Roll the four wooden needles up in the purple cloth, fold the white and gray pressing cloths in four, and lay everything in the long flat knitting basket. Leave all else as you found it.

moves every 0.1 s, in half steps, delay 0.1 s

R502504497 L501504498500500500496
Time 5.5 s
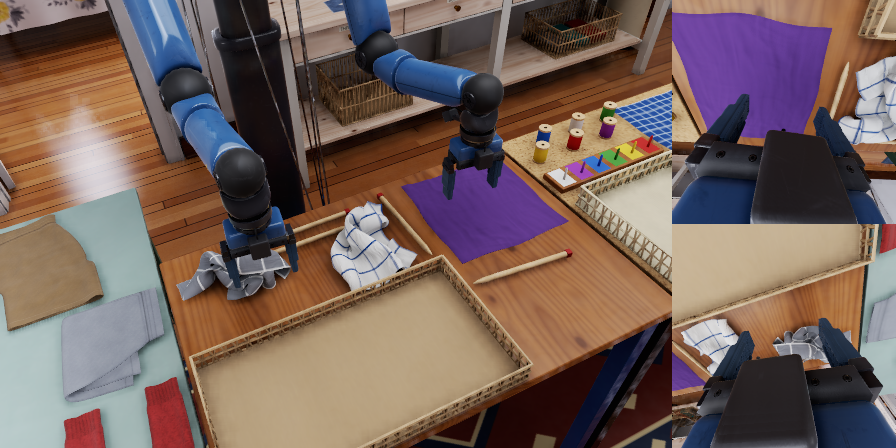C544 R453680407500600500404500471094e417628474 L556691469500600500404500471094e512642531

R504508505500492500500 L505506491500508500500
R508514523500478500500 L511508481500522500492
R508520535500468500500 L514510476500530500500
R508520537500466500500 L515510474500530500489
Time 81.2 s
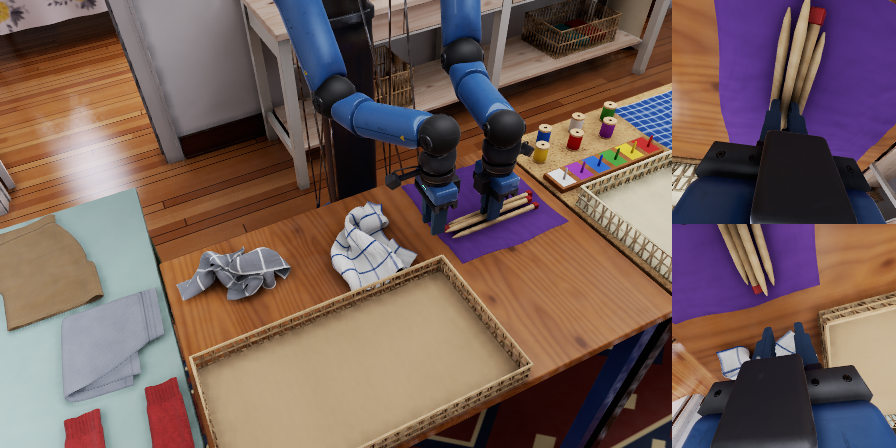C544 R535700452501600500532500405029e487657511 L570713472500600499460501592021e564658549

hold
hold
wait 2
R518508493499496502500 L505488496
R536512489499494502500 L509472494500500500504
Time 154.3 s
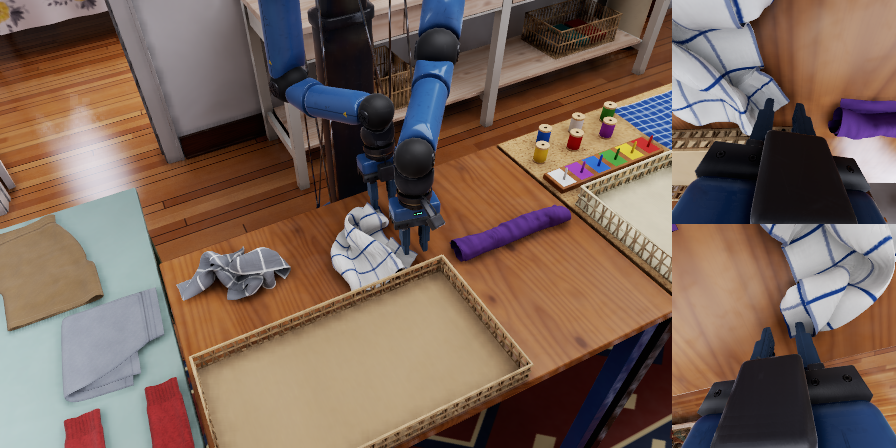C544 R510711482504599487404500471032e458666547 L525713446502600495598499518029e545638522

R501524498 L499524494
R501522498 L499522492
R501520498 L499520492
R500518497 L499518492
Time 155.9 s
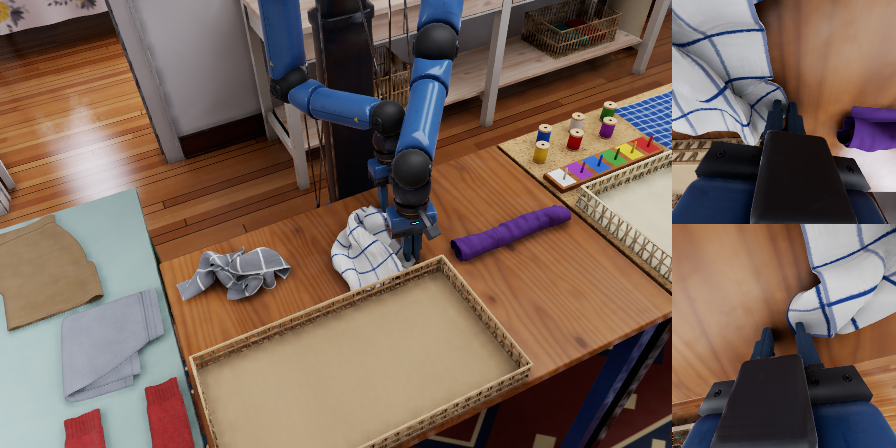C544 R517716486504599486404500471033e458666546 L523716446502600494598499517003e543635519

R512506504 L495512494
R510506503 L498512493500500500495
hold
R503506500 L498512493
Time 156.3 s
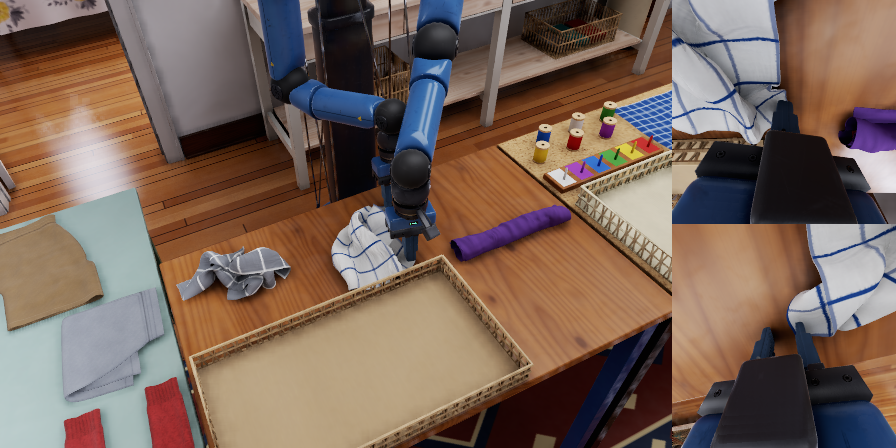C544 R519716487504599486404500471033e459666546 L522716446501600494598500518000e543635519

R503506500
hold
hold
R501498498 L499508492503500500500
R500492500 L499502492504500501500
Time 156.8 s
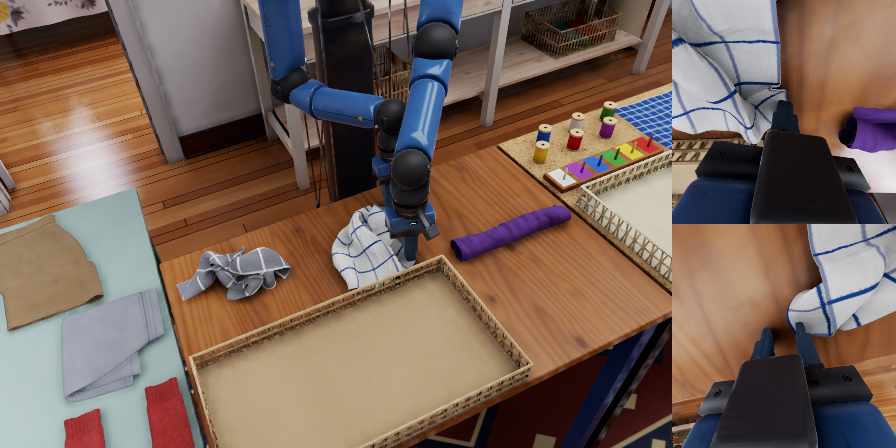C544 R519716487504599486404500471032e458666546 L522716446502600495598499518000e543634519

R498488499 L497500490504500501500
R496488499 L496500492504500501510
R494488498 L496500492
R491490498 L497502490502500501519
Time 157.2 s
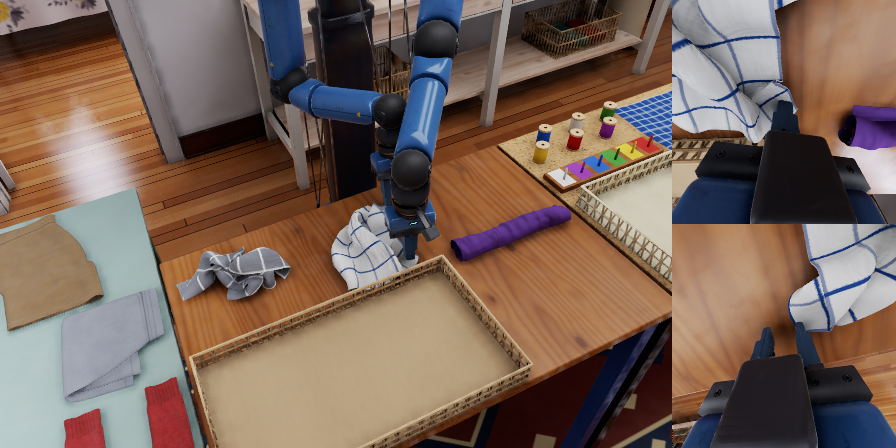C544 R518712488504599487404500471032e458666546 L522715446501600498598499518000e543633517

R488492496
R485494494502498501497 L497506490500500500528
R486494495
R489494494500500500500
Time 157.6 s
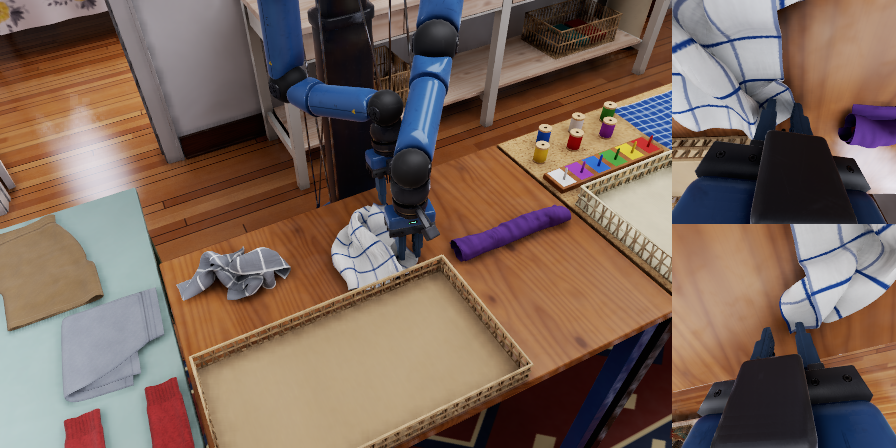C544 R515710487504599487405500470032e457666547 L522714446501600498598500518028e543632517

R491496496 L499512492
R492500497 L499516492
R495500496 L497520490
R496500495 L497522490
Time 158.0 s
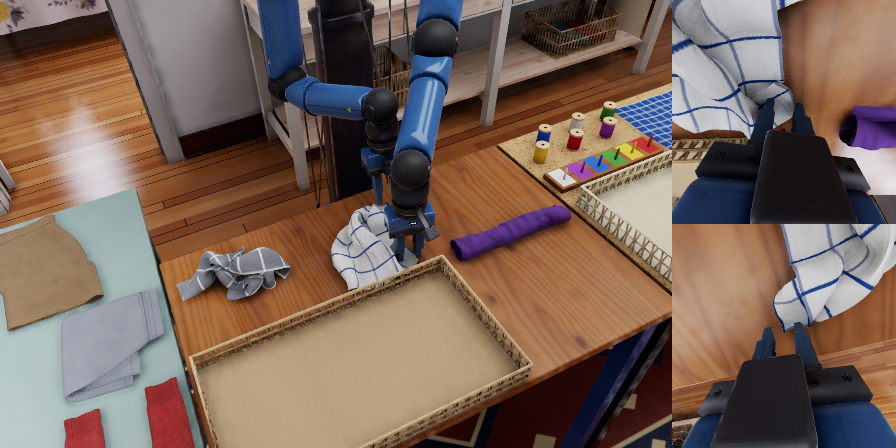C544 R513709487504599487405500470029e457665548 L522716446501600498598500518028e542631516

L498516489
hold
hold
L499514492500500500495
hold
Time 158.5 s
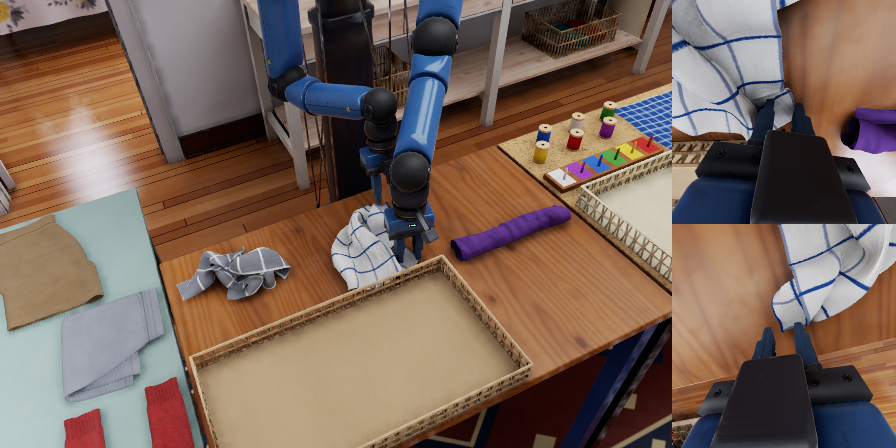C544 R512708486504599487405500470029e457665548 L521717446501600498598500518028e542631516

hold
hold
L500514490
hold
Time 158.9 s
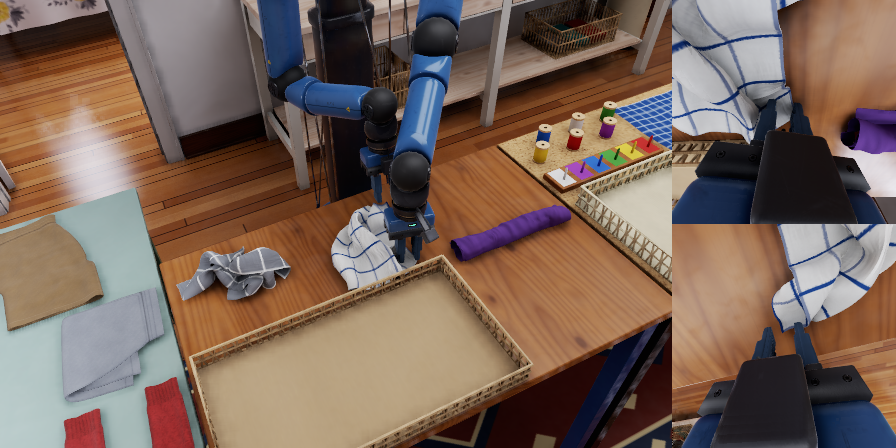C544 R512708487504599487405500470029e457665548 L521717446500600498598500518023e542631516

L500514490500500500496
hold
hold
hold
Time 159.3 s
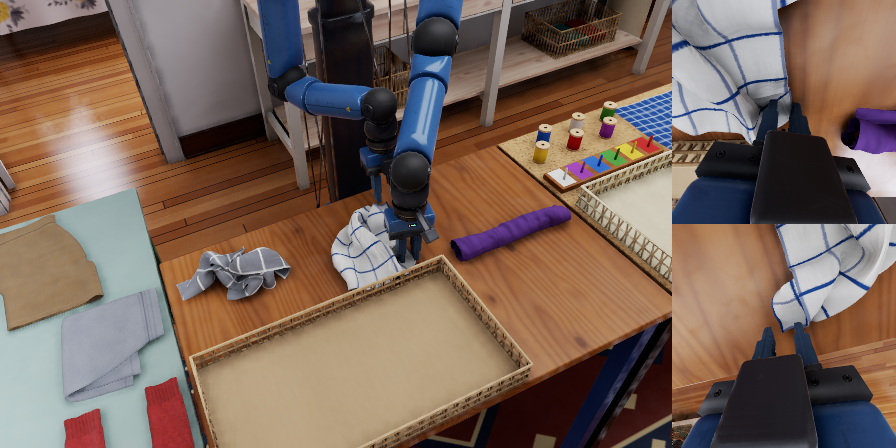C544 R512708487504599487405500470029e457665548 L521717446500600498598500518019e542631516

L499514492500500500496
hold
hold
hold
L499514492501500498496
